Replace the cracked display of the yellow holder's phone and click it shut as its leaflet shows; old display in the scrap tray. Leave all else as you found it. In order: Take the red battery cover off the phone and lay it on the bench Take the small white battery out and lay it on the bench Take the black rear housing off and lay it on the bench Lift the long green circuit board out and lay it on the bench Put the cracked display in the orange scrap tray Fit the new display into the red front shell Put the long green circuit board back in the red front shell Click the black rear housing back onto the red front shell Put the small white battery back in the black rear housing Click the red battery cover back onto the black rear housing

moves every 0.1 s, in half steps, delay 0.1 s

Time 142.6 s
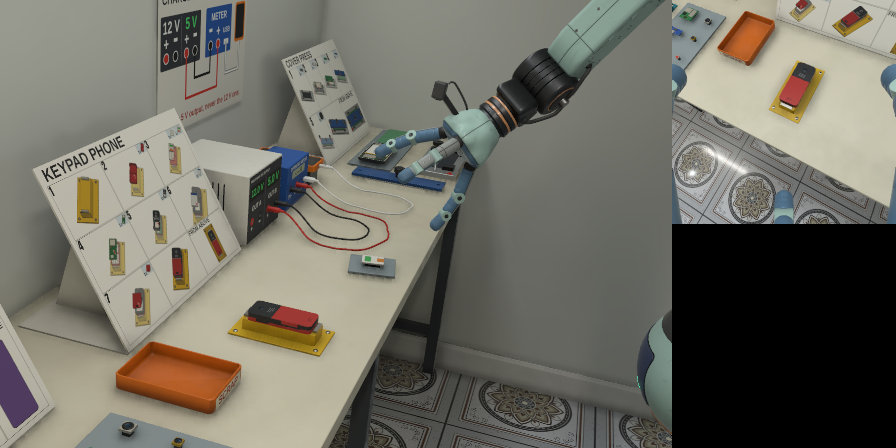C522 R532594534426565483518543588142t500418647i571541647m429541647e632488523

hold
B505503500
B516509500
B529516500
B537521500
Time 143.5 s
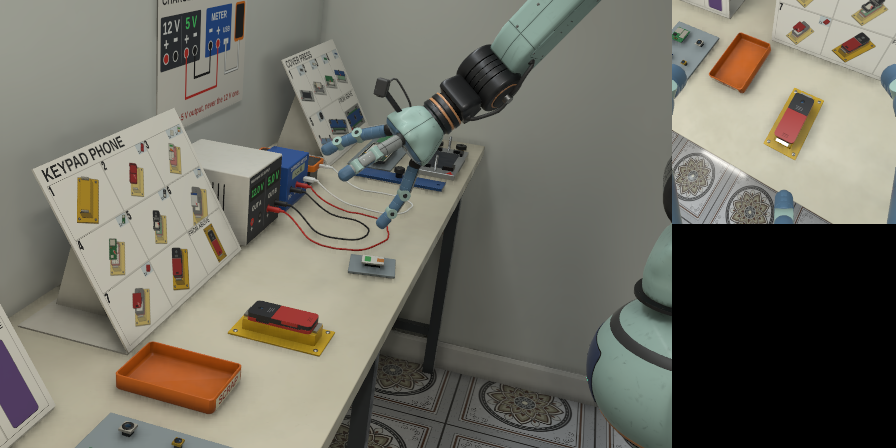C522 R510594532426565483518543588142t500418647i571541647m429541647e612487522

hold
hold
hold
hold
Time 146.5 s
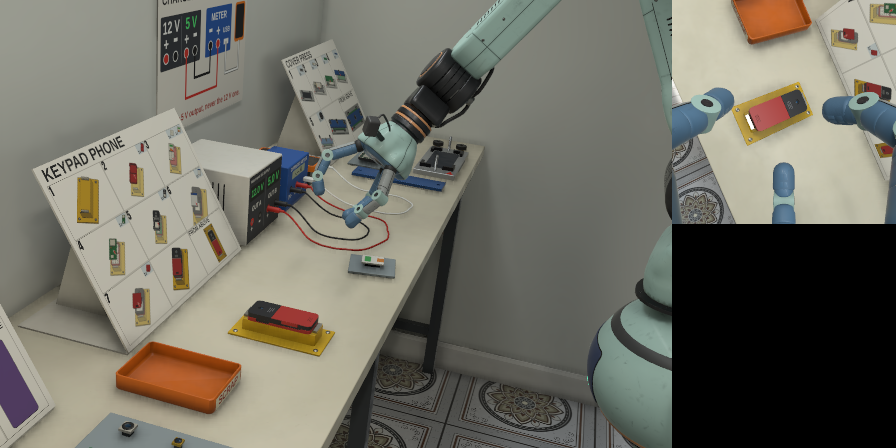C522 R506605530442577473457500590067t500453647i533519641m467519641e598493527

R491518496521470500500t500510499i489494495m511494495
R492518498521470500500t500502497i500500499m500500499
R494518497522470499500t500505497i496498498m504498498
R493518495522470499500t500510493i492495496m508495496
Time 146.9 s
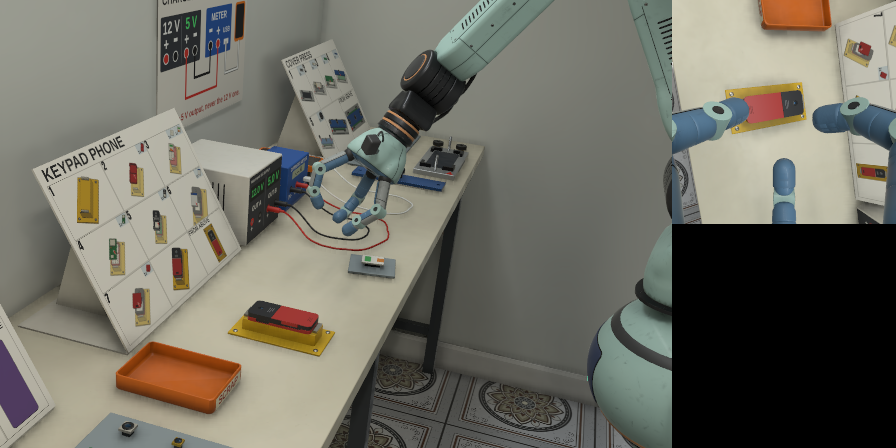C522 R504609529449581472437486577048t500464643i526515637m474515637e593495528

R491518496521470500500t500499498i504502501m496502501
R492518498522470501500
R494518497523470500500
R493518495522470499500
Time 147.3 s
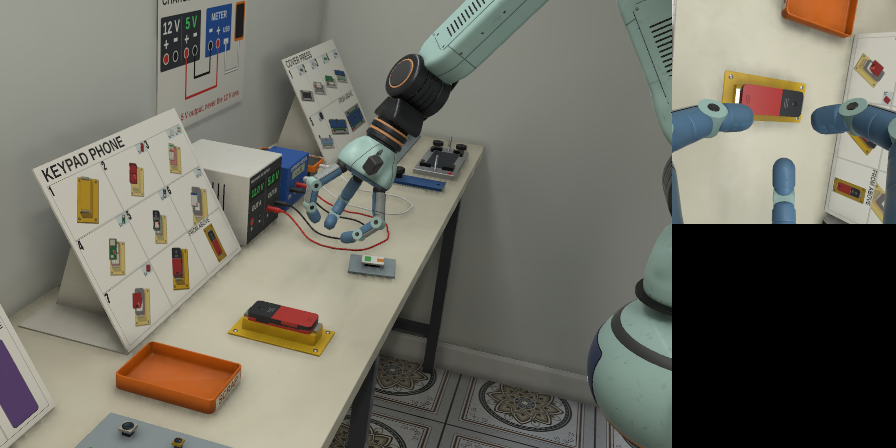C522 R503613529455586475422476557050t500466638i528516637m472516637e589497528

R493518495521470500500
R491518496521470500500
R494520497522470499500
R494518497522470499500
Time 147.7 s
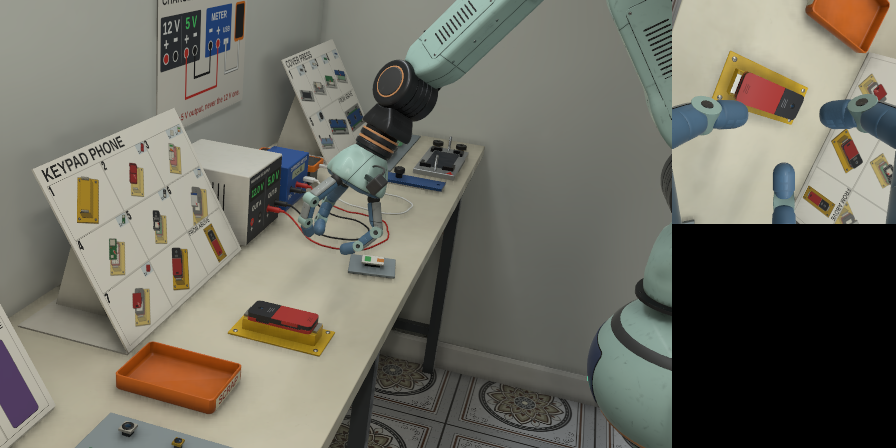C522 R501617528461590480411468533057t500464639i531518638m469518638e585499527

R494518497523470500500
R495520496521470500500
R494518497521470500500
R494518497522470499500
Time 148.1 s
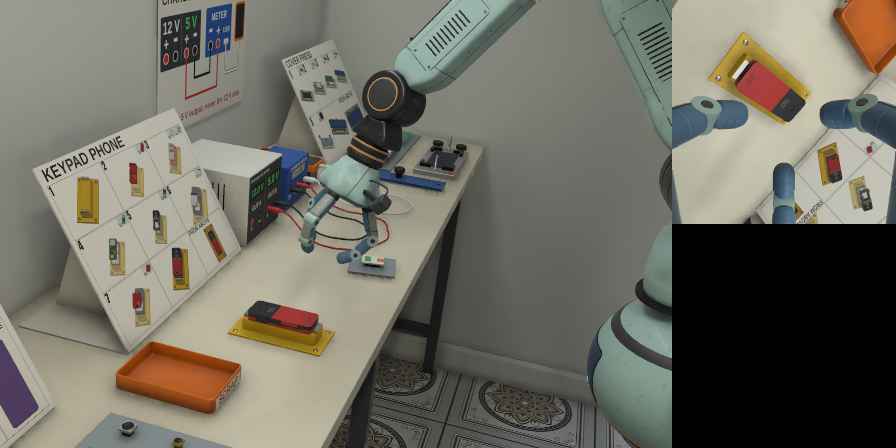C522 R500622527465593486406466506057t500464639i531518638m469518638e582501526

R495520496522470499500
R495520496522470501500
R494518497522470501500
R496520498522470499500
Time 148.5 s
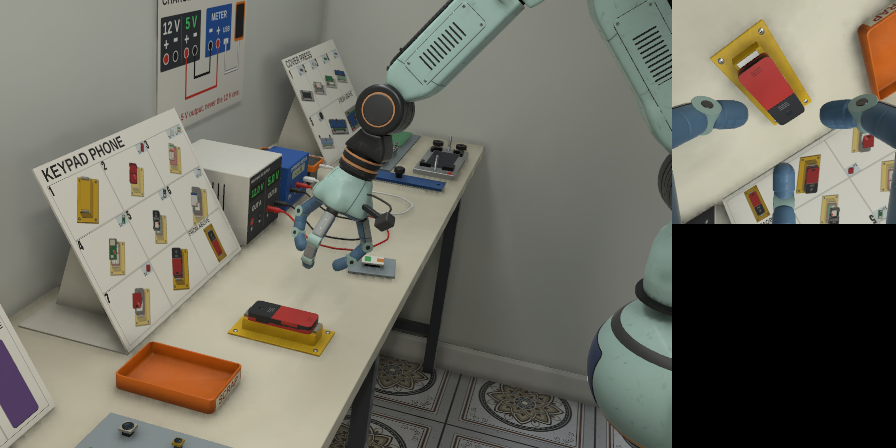C522 R499626527467594494408467479057t500464639i531518638m469518638e579503524

R495520496522470499500
R494518497523470500500
R495520496523470500500
R496520498521472500500
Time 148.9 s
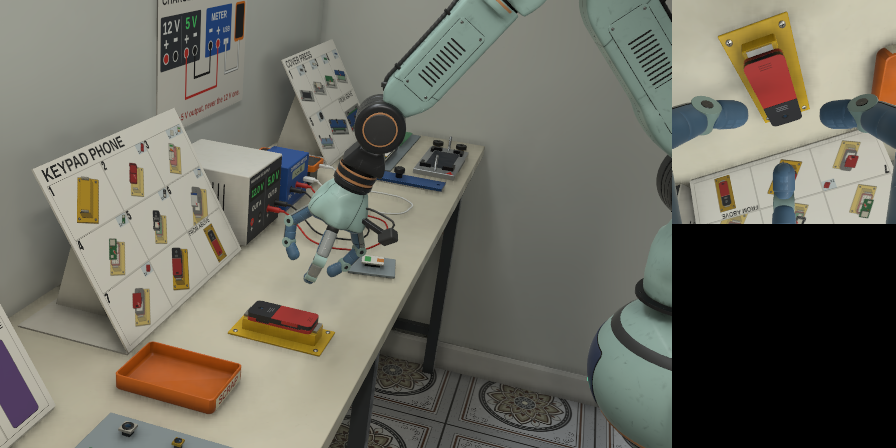C522 R498630526468595502416473453057t500464639i531518638m469518638e575505522

R496516498518474499500
R496512498514480501500
R499510498512486500500
R500506500
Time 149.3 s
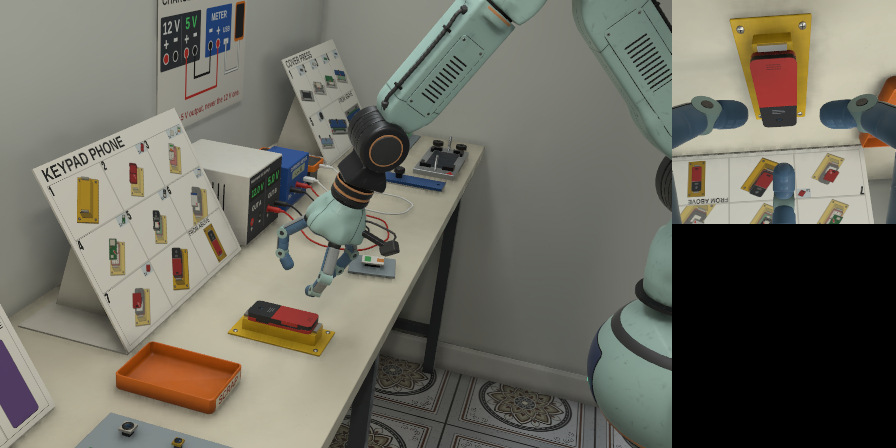C522 R497634526468594509427481435057t500464639i531518638m469518638e573507520

hold
R500500500500500500500
hold
R498502501
R490516506499498498500
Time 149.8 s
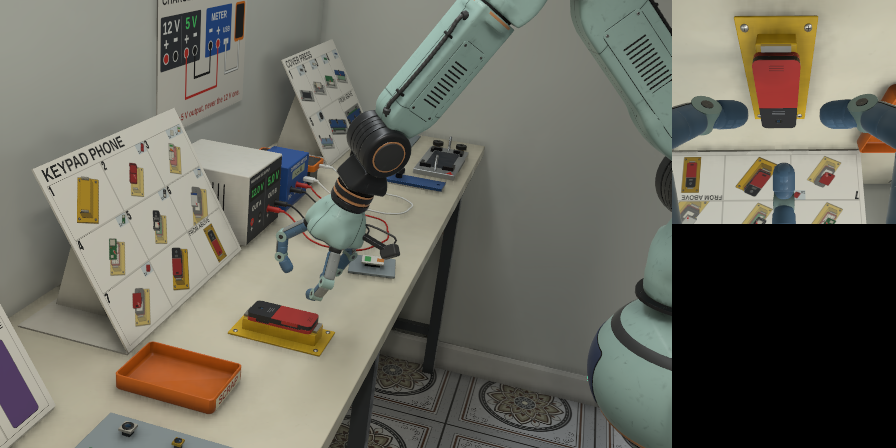C522 R497634526468594510428483432057t500464639i531518638m469518638e572508519

R478532510499498494500
R469544514498500492500
R467548515498500492500
R473546513498500492500
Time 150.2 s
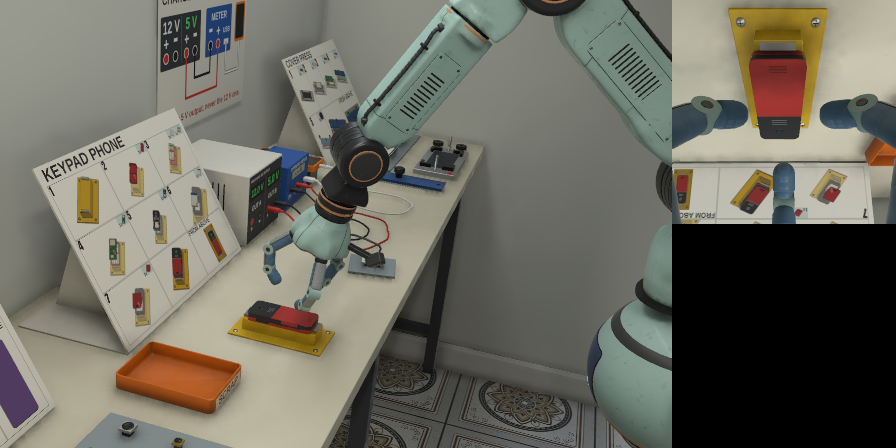C522 R492642528472596509428485432057t500463639i531518638m469518638e566513521

R483542510
R490536506499500498500
R497528502
R500514500
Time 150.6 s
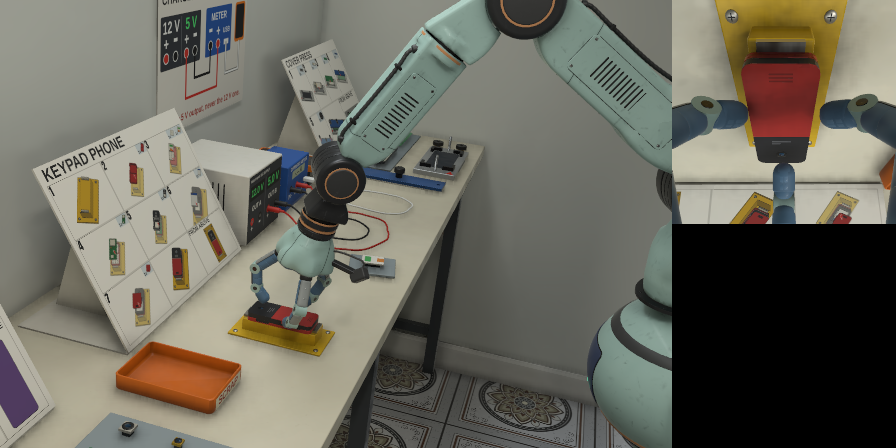C522 R488650530475597508428487432057t500463639i531518638m469518638e559522522

hold
hold
hold
Rt500502498i496498495m504498495
hold
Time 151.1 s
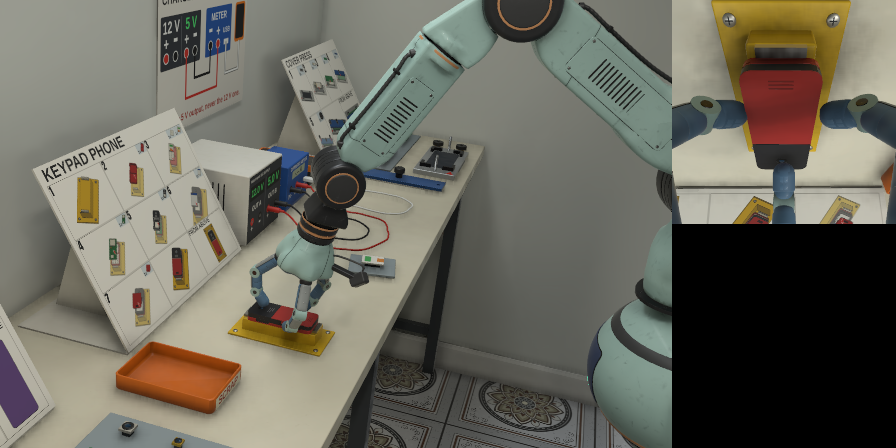C522 R489652530475596508428487432057t500463639i531518638m469518638e559523522

Ri496498496m504498496
Rt500501500i501500500m499500500
Rt500505498i496497499m504498499
Rt500510497i491494497m509495497
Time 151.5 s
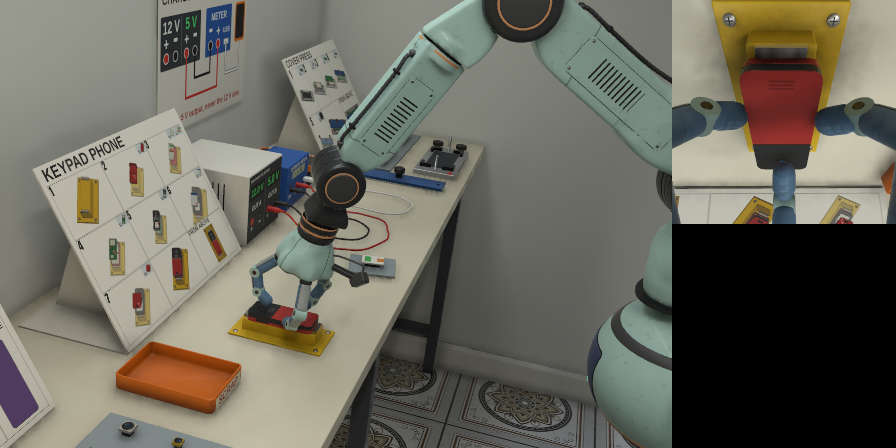C522 R489652530475596508428487432051t500464637i528516634m472516634e559523522

Rt500513495i487493494m513493494
Ri488492494
R497498499t500512492i486490491m507496495
R497496499500500500500m503498498
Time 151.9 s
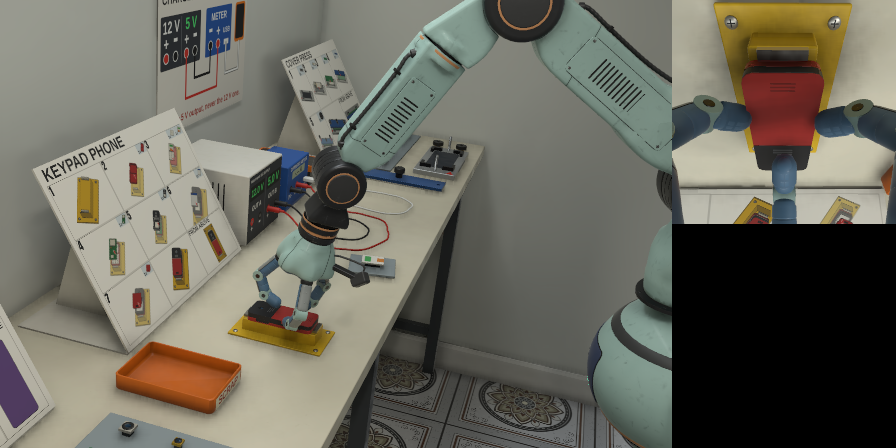C522 R489652530475597508428487432039t500466637i526517634m484509628e559523522

R497492499t500512493i488490492m500499500
R497490499t500508496i491491494m497502502
R496488500t500505499i493491495m495503503
R496486500t500503500i495492496m494503503
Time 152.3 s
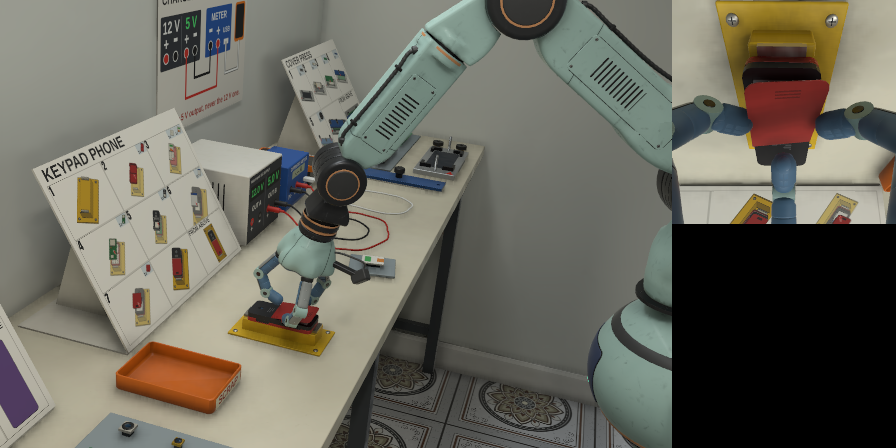C522 R489650530475597508428487432038t500468633i525518633m484509628e559522522

R498488501i496492496m495503502
R500494500
Ri494491496m499500500
Rt500506498i492491495m502499499
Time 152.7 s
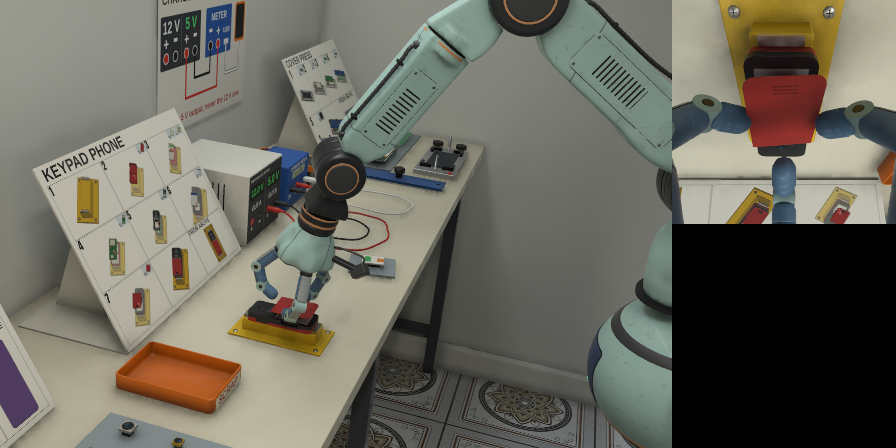C522 R488648530475597508428487432043t500467634i526518633m479512630e560521522

Rt500507498i491490494m503498499
R498500489m503498499
R493500467501500502500i492490494m502499499
R487500443502500503500t500506498i493490494m500500499
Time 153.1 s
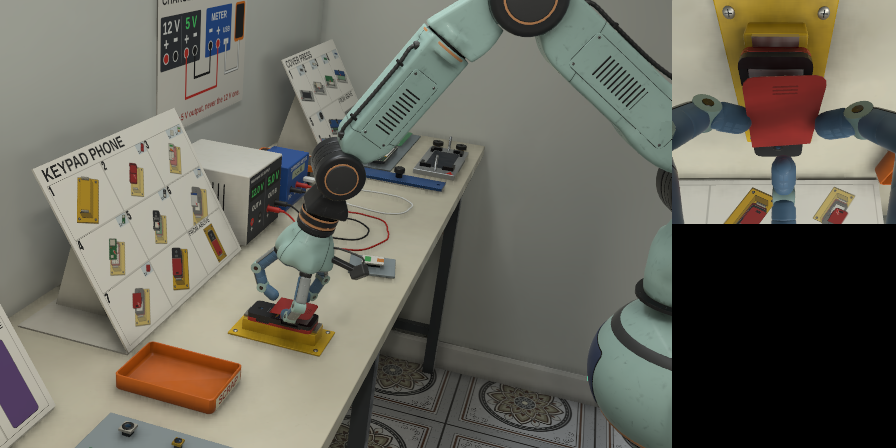C522 R488648528475596508428487432041t500467634i525518633m482510629e560521522

R483500419500500504500m499501500
R482508413500500504500t500505498i494491495m498501501
R482520418500498504500
R487534438500498504500
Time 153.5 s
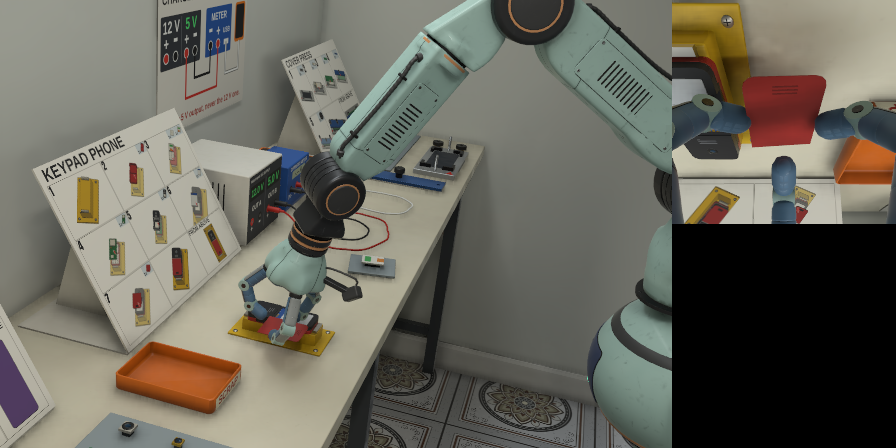C522 R484649512472596509429485432041t500467634i525517633m481511629e558522514

R493544465
R496542486
R498530497i494490495
R500516500t500503499i497495497
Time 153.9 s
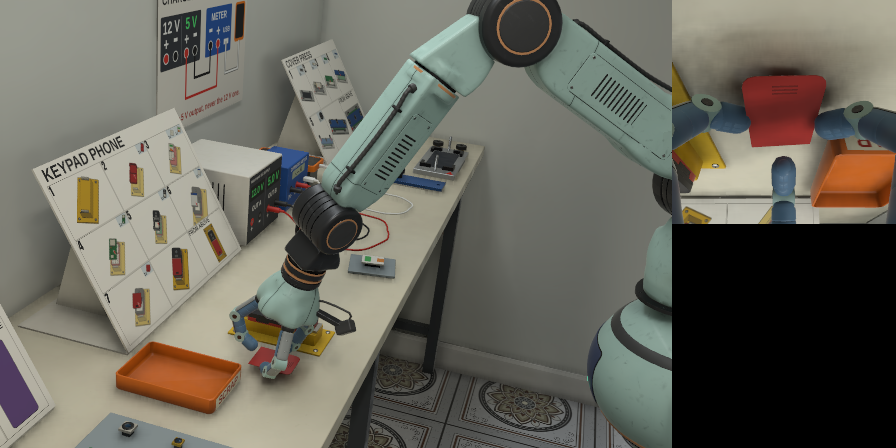C522 R483658505471595509429484431042t500466634i525517633m480511630e554528508

Rt500501500i499500500
R500502500t500498503i502501501m498501500
Rt500494506i504502503m496502500
R500498500i504502503m496502500
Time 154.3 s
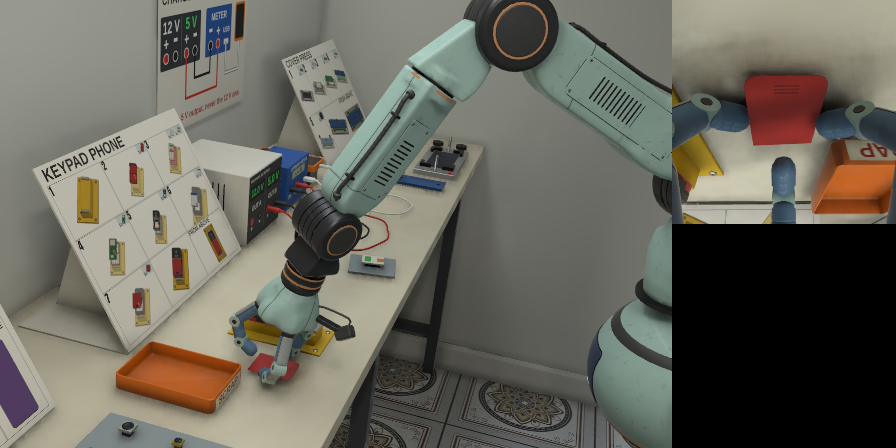C522 R483659505470595509429484431044t500465636i526518634m480511630e553530508

R500494500
R501492502t500493503
R501490502t500496500
R501490502t500499499m499501500
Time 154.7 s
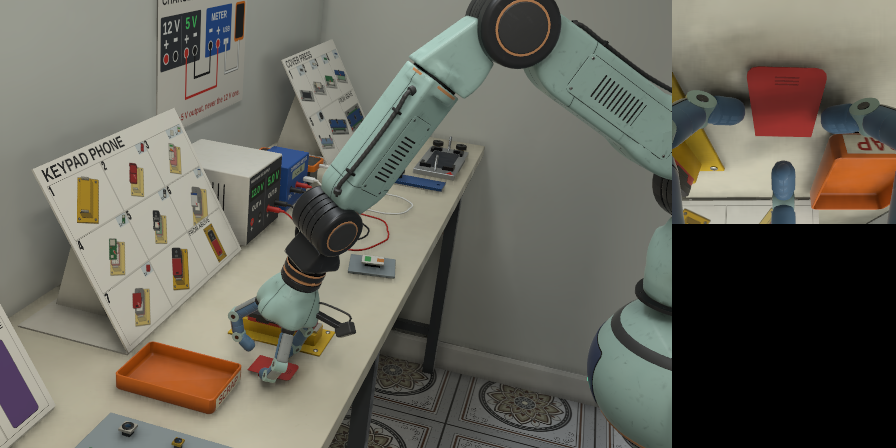C522 R483657505470595509429484431053t500460640i530520636m476513630e554529508

R500494500t500505496i500499500m495503505
Rt500505497i501498500m494504506
hold
hold
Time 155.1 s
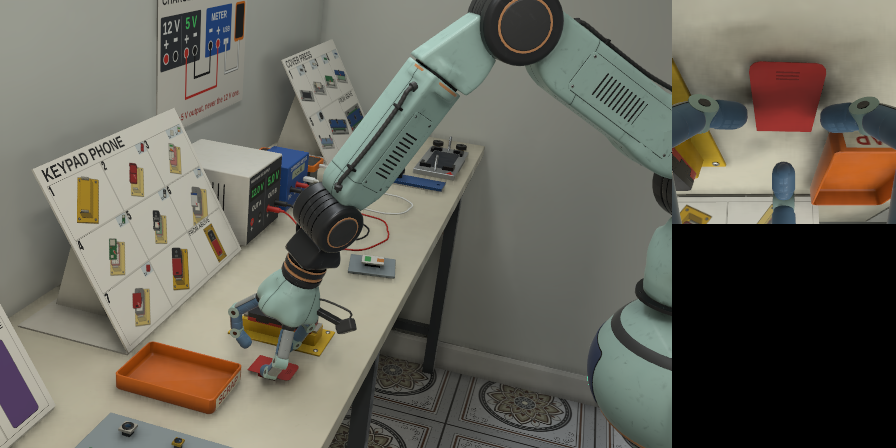C522 R483656505470595509429484431054t500464637i530519636m471516635e554528508

R501478506t500501500m499501501
R505460516501500497500t500503498i496497496m503499497
R511458540500500496500t500503498i498498500m501499500
R518470566498502492500t500505497i494496498m506497498
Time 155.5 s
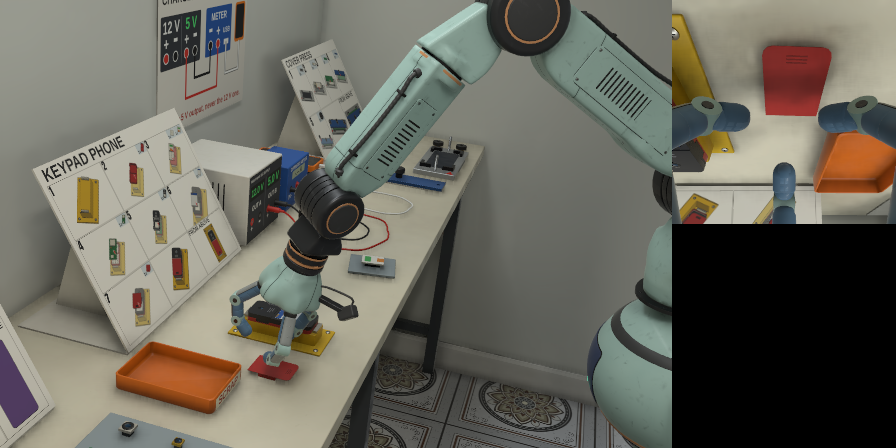C522 R484651507471595509429485431050t500466636i529517634m472517634e556525509

R522482582497502490500t500502499i499500500m500499500
R522490586497500490500t500502500i495497497m505497497
R520496574498500492500t500506498i490494493m510494493
R516498555499500494500t500500499i501500499m499501499
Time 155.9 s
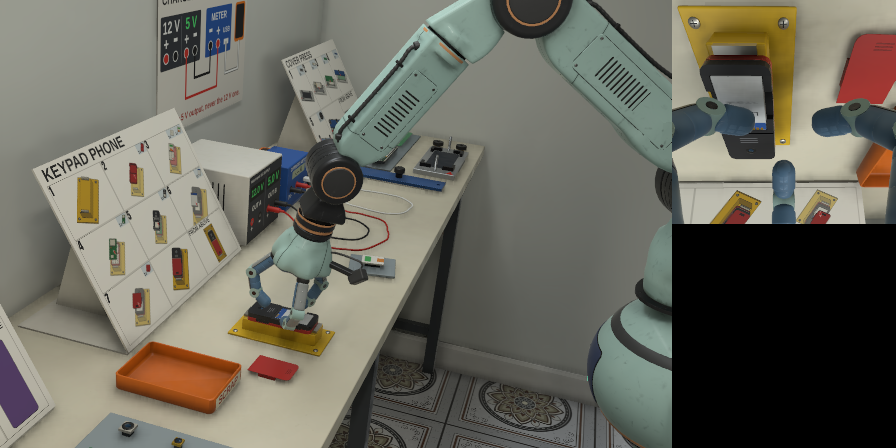C522 R489647525478597507428488432042t500470634i525514633m475514633e560521519

R508500530t500498499
hold
Ri503502501
hold
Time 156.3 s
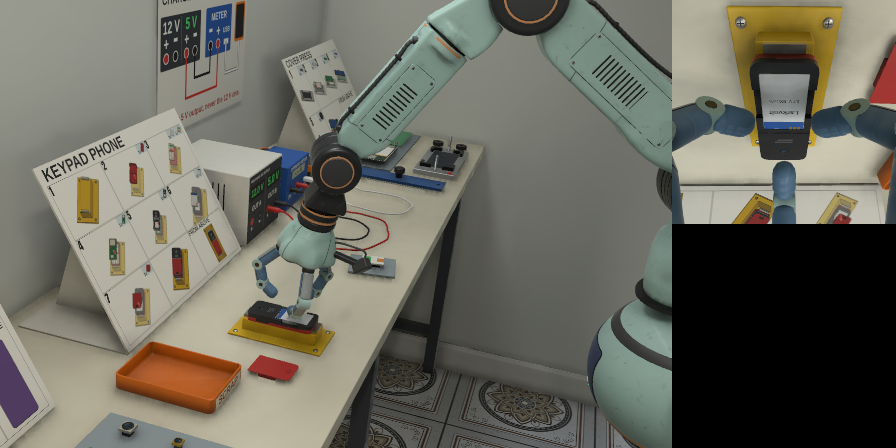C522 R490647530479598506428489432045t500469633i526515632m474515632e560520523

R500502500
R500512500500502500500
R502522499
R502524499
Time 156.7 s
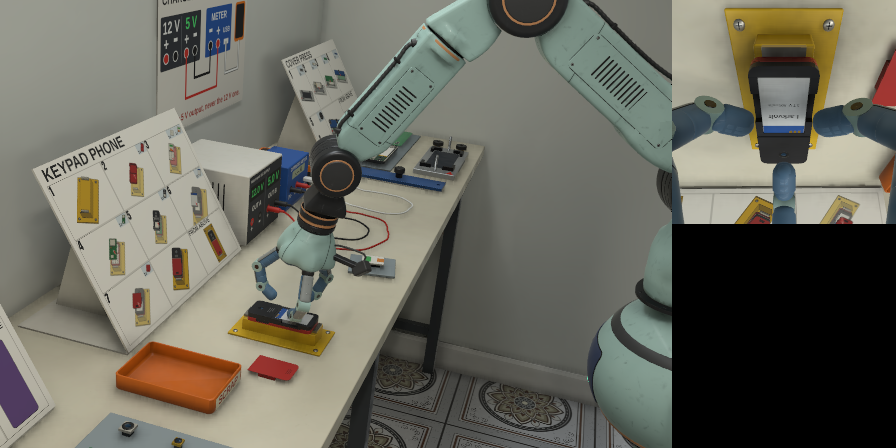C522 R490649530480598506427489432046t500469633i527515633m473516633e560521523

R500520500
hold
hold
R500500500t500504500i496498500m504497500
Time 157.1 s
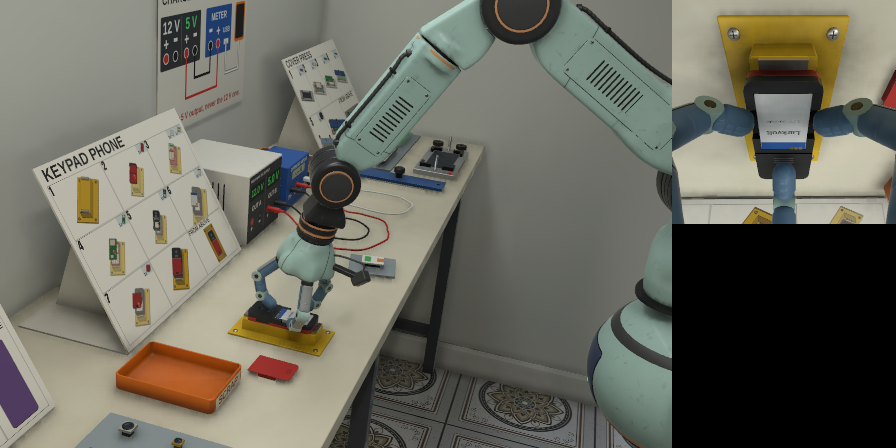C522 R490652530480598506427489432046t500469633i527515633m473516633e558523523

hold
Ri496498500m504497500
Rt500502499i499499499m502499499
Rt500504499i496498498m504498498
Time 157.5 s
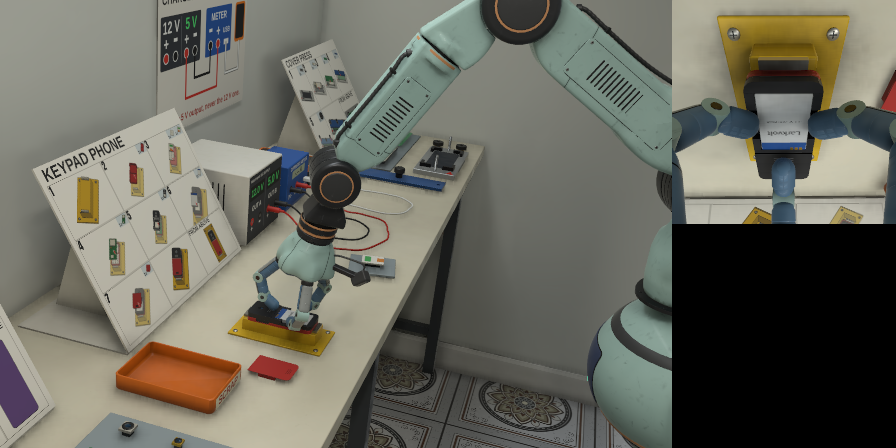C522 R490652530479598506427489432038t500472633i523514633m477513633e558524523

Rt500506497i493496496m506497496
Rt500506497i493495496m506497497
R500496500t500507497i493494496
R502494499
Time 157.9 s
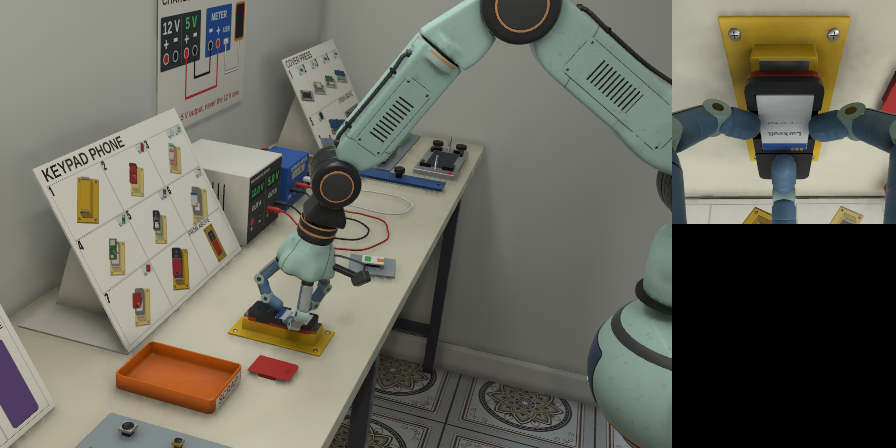C522 R490652530480598506427489432033t500473632i522515632m483510629e558523523

R502490499
R500488500t500506497
R500486500i495493497
R500488500t500505498m499501501
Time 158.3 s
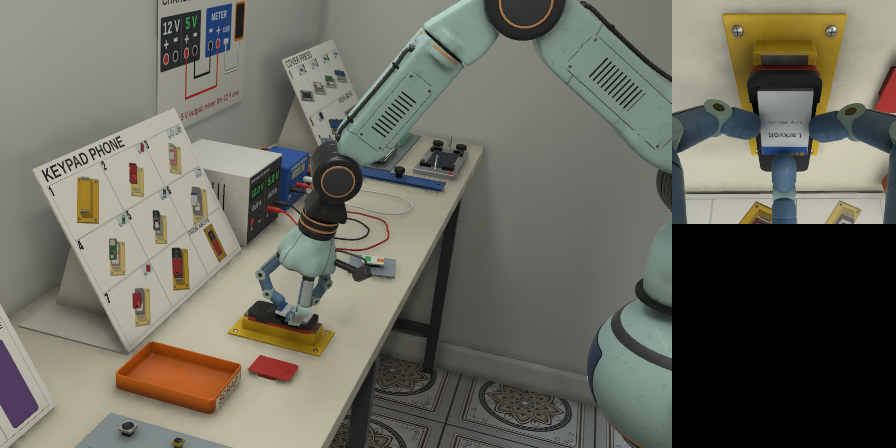C522 R490650530479598507427489432031t500474633i522515632m484509629e559522523

R500492500t500504498i497494498m498501501
Ri498494498
Rt500503498m497501501
Ri499495499
